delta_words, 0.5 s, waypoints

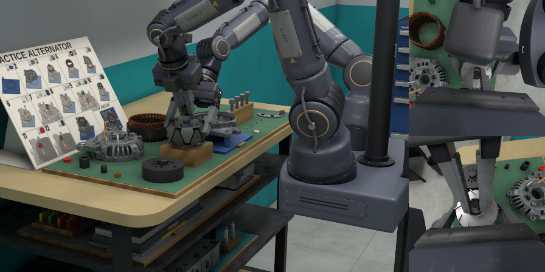R -40 451 1617, -29 77 -57, -89 1 46, 97. L -41 400 1616, 20 91 37, 89 -1 -46, 14. Base. Camera 547, 0 28 96, 100 -1 0

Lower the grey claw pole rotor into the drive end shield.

R right 4 up 75 away 10 tipaway 0 close 10 L right 3 up 76 away 8 tipaway 0 close 14 B500500500
